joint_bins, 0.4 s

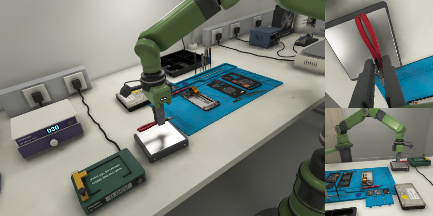R joints -9 63 58 -19 70 -46, 545 91 59, 0 0 -100, 59 -81 0, 15. Camera 392 589 446, 23 -81 -54, -97 -20 -11

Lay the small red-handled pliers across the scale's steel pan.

129 132 126 128 127 127 0
